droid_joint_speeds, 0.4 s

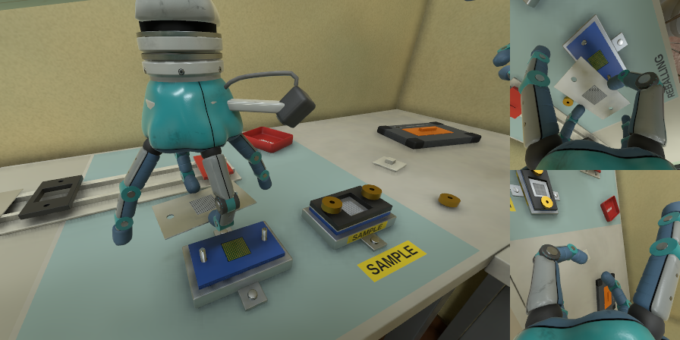R joints 21 108 -27 127 -69 24 -123, 433 -342 197, 58 50 -64, 77 -59 24, 31, tips 0 -23 112, 96 0 108, 0 22 111, -95 0 110. L joints 76 25 -68 106 -101 95 -59, 360 23 74, 0 0 -100, -89 -46 0, 48, tips 0 31 112, 79 0 120, 0 -31 113, -77 0 121. Torso joints 450. Base. Head -6 29. Camera 167 -10 220, 87 -10 -48, -11 -99 0

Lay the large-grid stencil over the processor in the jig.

[0.00, 0.00, 0.00, 0.00, 0.00, 0.00, 0.00, 0.75, 0.000, 0.000, 0.000, 0.000, 0.000, 0.000, 0.000, 0.000, 0.000, 0.000, 0.000, 0.000, -0.06, -0.10, -0.15, 0.05, -0.12, -0.09, -0.19, 0.74, 0.000, 0.000, 0.000, 0.002, 0.000, 0.000, 0.000, 0.000, 0.000, -0.003, 0.000, -0.001, 0.000, 0.000, 0.000, 0.000, 0.00, 0.00]
